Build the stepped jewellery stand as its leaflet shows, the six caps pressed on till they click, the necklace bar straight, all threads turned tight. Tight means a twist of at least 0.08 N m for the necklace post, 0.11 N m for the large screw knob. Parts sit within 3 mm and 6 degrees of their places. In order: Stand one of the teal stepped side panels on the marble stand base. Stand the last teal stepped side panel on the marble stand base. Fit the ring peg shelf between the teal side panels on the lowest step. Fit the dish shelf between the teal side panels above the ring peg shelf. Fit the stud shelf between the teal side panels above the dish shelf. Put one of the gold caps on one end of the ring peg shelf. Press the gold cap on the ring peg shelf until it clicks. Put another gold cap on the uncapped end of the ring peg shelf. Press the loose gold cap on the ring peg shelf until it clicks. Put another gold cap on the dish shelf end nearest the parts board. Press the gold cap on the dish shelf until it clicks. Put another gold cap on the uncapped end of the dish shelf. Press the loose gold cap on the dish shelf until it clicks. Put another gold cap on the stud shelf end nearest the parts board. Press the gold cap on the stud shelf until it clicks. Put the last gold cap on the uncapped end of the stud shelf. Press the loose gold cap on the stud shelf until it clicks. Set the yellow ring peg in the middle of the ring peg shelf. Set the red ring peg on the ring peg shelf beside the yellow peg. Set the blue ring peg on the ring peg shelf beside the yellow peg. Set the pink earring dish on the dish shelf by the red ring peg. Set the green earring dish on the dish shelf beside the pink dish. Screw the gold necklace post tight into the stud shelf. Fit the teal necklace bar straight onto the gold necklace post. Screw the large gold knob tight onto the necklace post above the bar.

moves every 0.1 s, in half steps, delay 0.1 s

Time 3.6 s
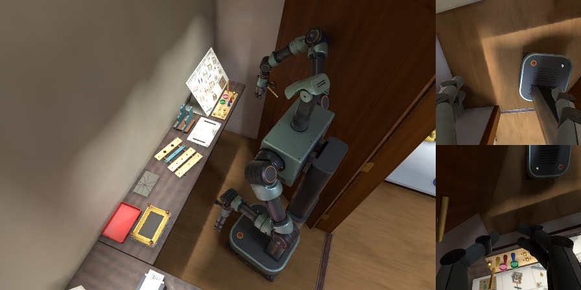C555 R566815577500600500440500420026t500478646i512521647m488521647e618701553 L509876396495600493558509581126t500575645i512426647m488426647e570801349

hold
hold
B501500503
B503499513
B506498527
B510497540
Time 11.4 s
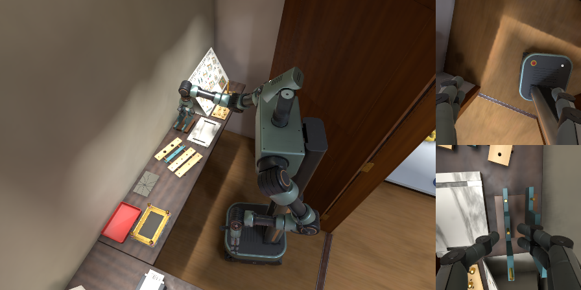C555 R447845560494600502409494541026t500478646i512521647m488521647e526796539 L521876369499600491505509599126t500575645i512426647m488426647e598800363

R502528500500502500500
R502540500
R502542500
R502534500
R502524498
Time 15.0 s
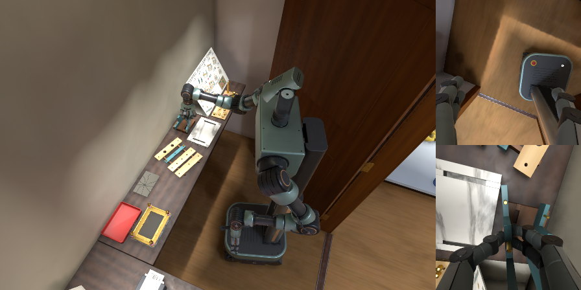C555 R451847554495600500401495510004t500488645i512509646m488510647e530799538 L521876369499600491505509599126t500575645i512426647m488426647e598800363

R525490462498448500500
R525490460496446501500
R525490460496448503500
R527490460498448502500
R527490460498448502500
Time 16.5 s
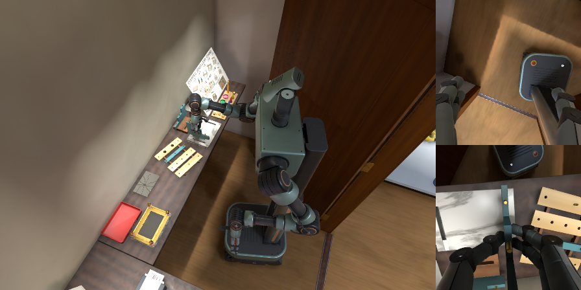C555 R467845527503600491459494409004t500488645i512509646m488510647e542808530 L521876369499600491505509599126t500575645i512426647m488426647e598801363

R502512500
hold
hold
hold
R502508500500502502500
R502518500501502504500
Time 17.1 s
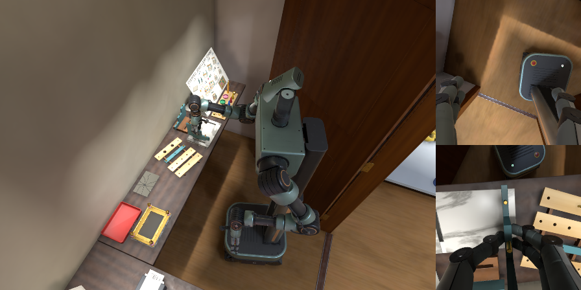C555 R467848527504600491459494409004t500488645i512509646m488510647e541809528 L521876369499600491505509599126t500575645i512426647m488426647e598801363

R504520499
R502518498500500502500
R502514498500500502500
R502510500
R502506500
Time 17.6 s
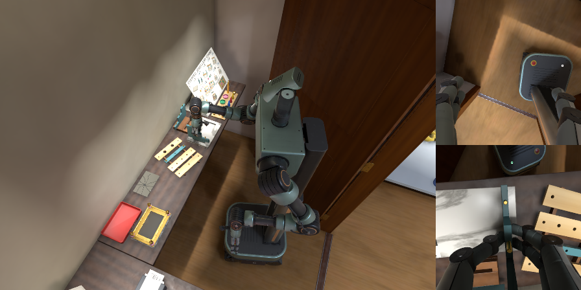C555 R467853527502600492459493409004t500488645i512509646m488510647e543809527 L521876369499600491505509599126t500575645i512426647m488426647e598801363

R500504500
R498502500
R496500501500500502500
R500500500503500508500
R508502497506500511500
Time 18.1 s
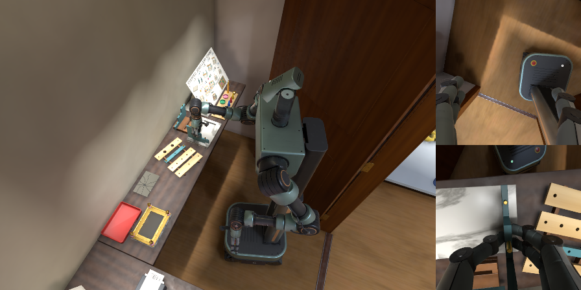C555 R466854527501600492459493409004t500488645i512509646m488510647e543810527 L521876369499600491505509599126t500575645i512426647m488426647e598801363

R510506497505500509500
R508508497503500506500
R504508497
R502506498
R502502498
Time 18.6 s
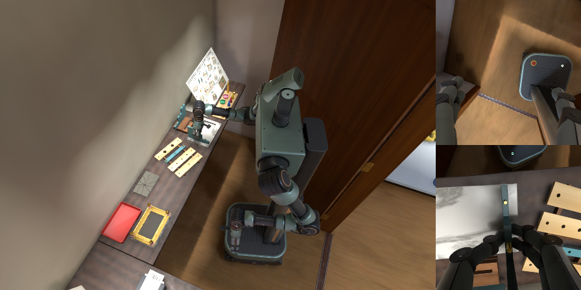C555 R467856527495600495459493409004t500488645i512509646m488510647e548811526 L521876369499600491505509599126t500575645i512426647m488426647e598801363

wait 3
Rt500517491i500486494m500485493
Rt500506497i500495498m500495498
Rt500499500i500501500m500501500
Rt500498500i500502500m500502500
Rt500497500i500503500m500503500
Rt500496500i500504500m500504500
Rt500491500i500509500m500510500
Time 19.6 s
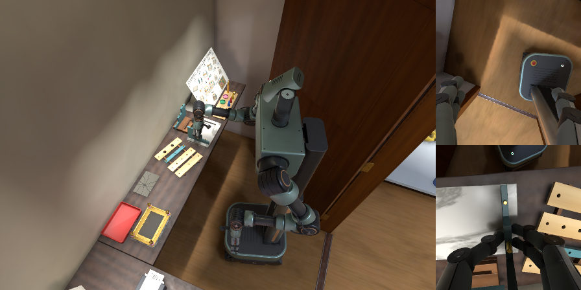C555 R467857527495600495459493409008t500486645i512511647m488512647e548811526 L521876369499600491505509599126t500575645i512426647m488426647e598801363

Rt500494500m500508500
R502498500t500496500
hold
R502496500
R502484500
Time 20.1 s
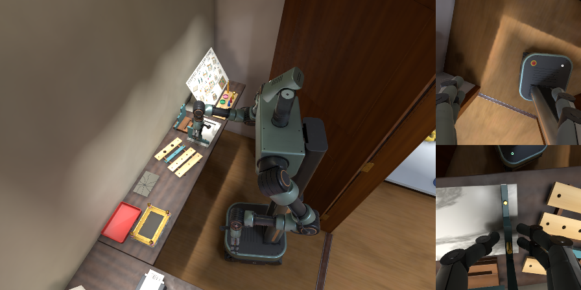C555 R467857527495600495459493409025t500478645i512520647m488520647e548811526 L521876369499600491505509599126t500575645i512426647m488426647e598801363

R502470500498500502500
R502450500499500504500
R502436500499500506500
R500426502497502506500
R499422504495506507500
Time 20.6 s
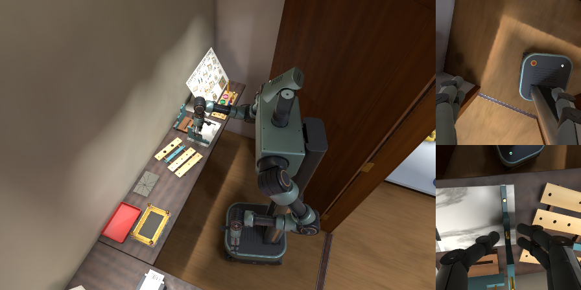C555 R467847527492600494459491409025t500478645i512521647m488521647e549809531 L521876369499600491505509599126t500575645i512426647m488426647e598801363

R492428513497514506500
R485436520497524505500
R476460530496536501500
R467482539496546501500
R458502550498558498500
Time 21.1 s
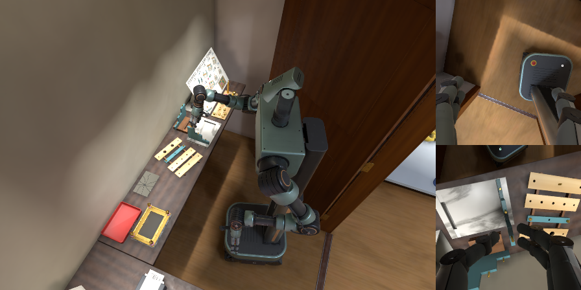C555 R464831531487599493444486418025t500478645i512521647m488521647e545802541 L521876369499600491505509599126t500575645i512426647m488426647e598801363

R451512559498570498500
R448518562498574498500
R446520564498576498500
R446520564498576500500
R448518562498574502500
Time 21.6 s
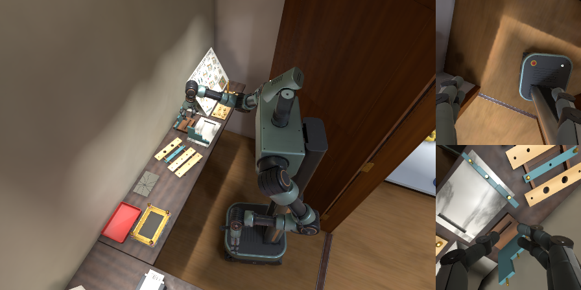C555 R452833545486599498409486460025t500478645i512521647m488521647e534799541 L521876369499600491505509599126t500575645i512426647m488426647e598800363

R449518559499570504500
R453518557499566504500
R460518548499558504500
R470518534501542504500
R483518521500526502500
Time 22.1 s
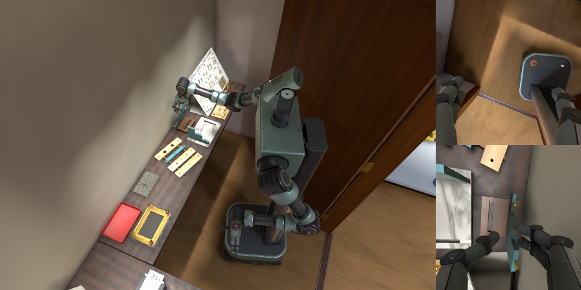C555 R437840563486599504405485528025t500478645i512521647m488521647e521794539 L521876369499600491505509599126t500575645i512426647m488426647e598800363

R493516509500514502500
R500516502
R502518500
R502512500
hold
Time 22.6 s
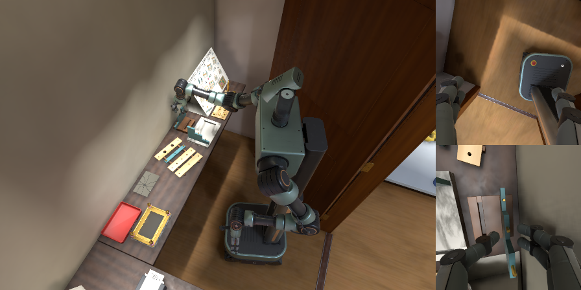C555 R435845566485599506410484540025t500478645i512521647m488521647e519793537 L521876369499600491505509599126t500575645i512426647m488426647e598800363

hold
hold
Rt500503500i500506500m500505500
hold
hold
Ri500502500
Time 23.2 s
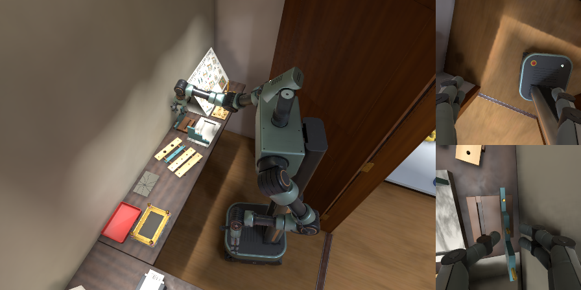C555 R435846566485599506410484540027t500480645i512524647m488524647e519793537 L521876369499600491505509599126t500575645i512426647m488426647e598800363

hold
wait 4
R504512497
R504528497
R504540497500502500500
R502540498
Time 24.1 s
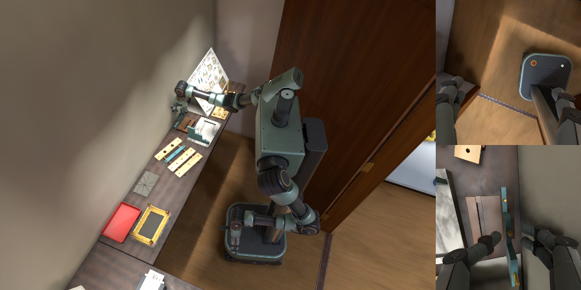C555 R435849566485599506410484540027t500481645i512526647m488526647e519793537 L521876369499600491505509599126t500575645i512426647m488426647e598800363

R502534498
R502524498
R502510498
hold
hold
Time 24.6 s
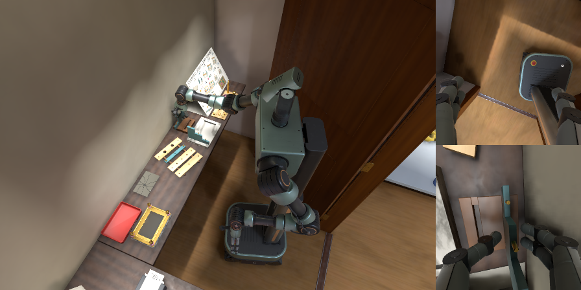C555 R435857566485599506410484541027t500481645i512526647m488526647e518794535 L521876369499600491505509599126t500575645i512426647m488426647e598800363

Rt500509501i500492500m500491500
Rt500516497i500492501m500491501
Rt500515496i500491501m500491500
Ri500490500m500490499
Rt500506497i500490499m500489498
Rt500508496i500488498m500489498
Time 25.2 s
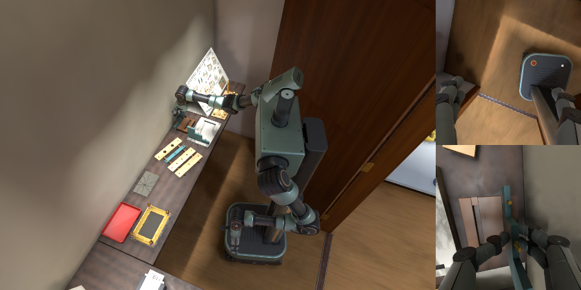C555 R435857566485599506410484541007t500494643i512519648m488518648e518794535 L521876369499600491505509599126t500575645i512426647m488426647e598800363

Rt500511496i500488497m500488498
R502498500t500512495
Rm500489497
hold
hold
R502486500
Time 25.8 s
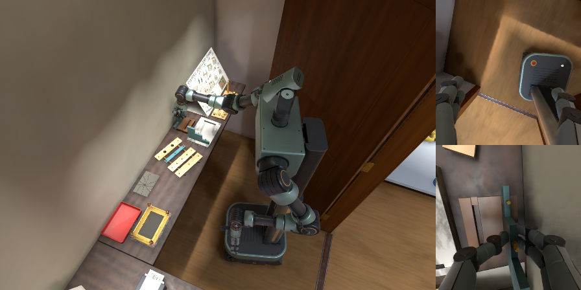C555 R435857566485599507410484541004t500494644i512515649m488515649e518794535 L521876369499600491505509599126t500575645i512426647m488426647e598800363

R504474499
R506464499502496500500
R514466498500488498500
R528468498499474496500
R544476500499462494500
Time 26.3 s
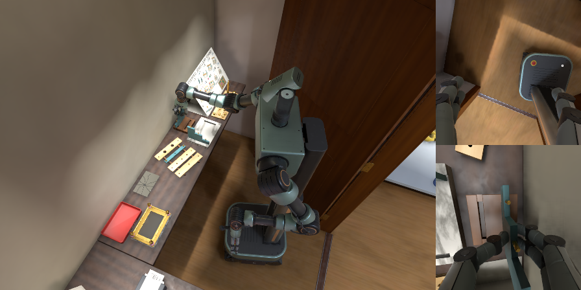C555 R436851566485599506409484538004t500494644i512515649m488515649e520794537 L521876369499600491505509599126t500575645i512426647m488426647e598800363

R553482501499454494500
R557486502497450494500
R561490502497448494500
R559490502497448494500
R561490500495446497500
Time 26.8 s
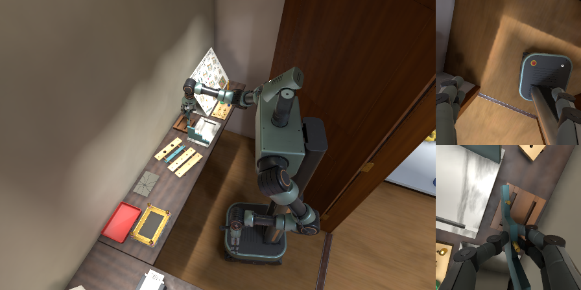C555 R451847566490599499401490492004t500494644i512515649m488515649e532795545 L521876369499600491505509599126t500575645i512426647m488426647e598800363

R559490500495448497500
R561490502495446497500
R559490502496446499500
R559490500494448499500
R559490500494448499500
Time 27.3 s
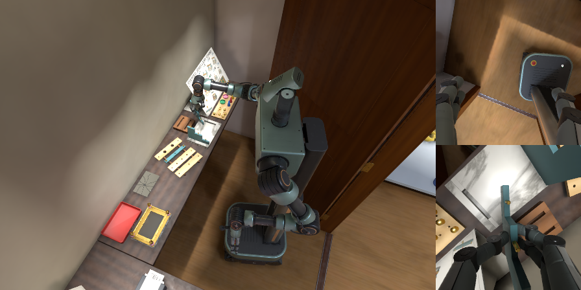C555 R466845567494599492416491447004t500494644i512515649m488515649e546791555 L521876369499600491505509599126t500575645i512426647m488426647e598801363

R559490500494448501500
R559490500492448503500
R555494501492452503500
R551500501492456501500
R534506499494470501500
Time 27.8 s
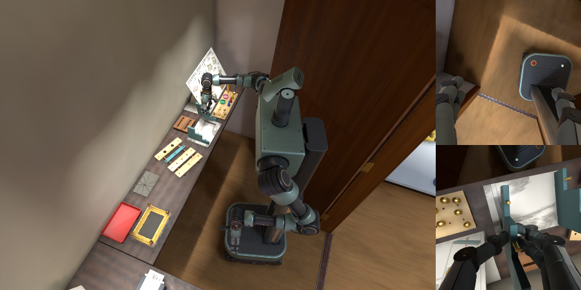C555 R481844567498599484449485415004t500494644i512515649m488515649e559778565 L521876369499600491505509599126t500575645i512426647m488426647e598801363

R520510499498482500500
R508516497
R504518497
R502510498
hold
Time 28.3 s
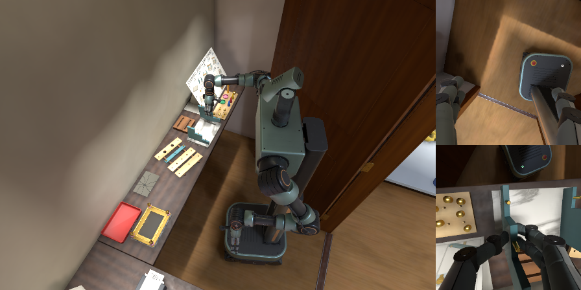C555 R485848567500598482459484410004t500494644i512515649m488515649e562777566 L521876369499600491505509599126t500575645i512426647m488426647e598801363

hold
R502508500497500506500
R500516500493500511500
R502520502495502509500
R502518500
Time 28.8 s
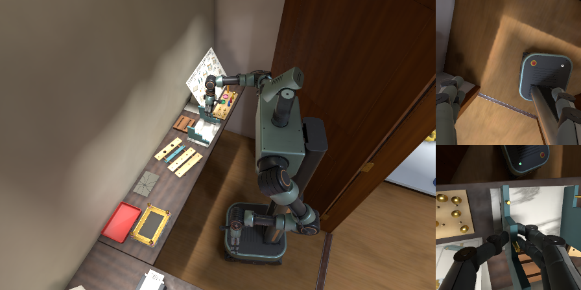C555 R485850567497598480460480411004t500494644i512515649m488515649e564776566 L521876369499600491505509599126t500575645i512426647m488426647e598801363

R502512498498500502500
R500506498
R500504498
R500504498
R498502500
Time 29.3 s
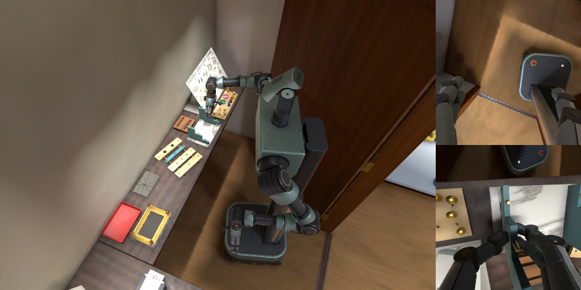C555 R485854567494597478460478411004t500494644i512515649m488515649e564778565 L521876369499600491505509599126t500575645i512426647m488426647e598801363

R496500501502500502500
R500502500505500507500
R507504495506500511500
R509504495503500510500
R505506495
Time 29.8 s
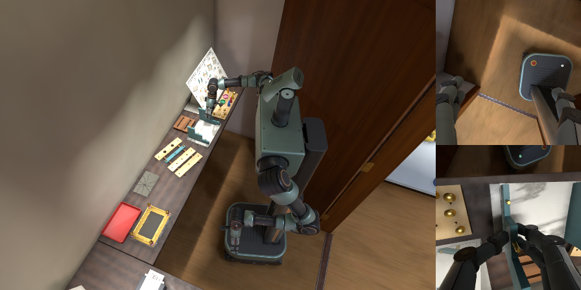C555 R485855567490598481461479411004t500494644i512515649m488515649e566777566 L521876369499600491505509599126t500575645i512426647m488426647e598801363

R504506497500500502500
R502506498
hold
hold
hold
Rt500494501i500509500m500509500
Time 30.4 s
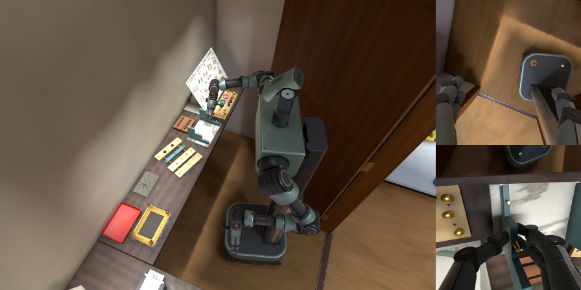C555 R485857567488598481461478410004t500494644i512515649m488515649e567776566 L521876369499600491505509599126t500575645i512426647m488426647e598801363

Rt500488500i500510500m500510500
Rt500490499i500509499m500509499
Rt500487500i500509499m500509499
R502498498t500493501i500503499m500504499
Rt500497502i500501499m500501499
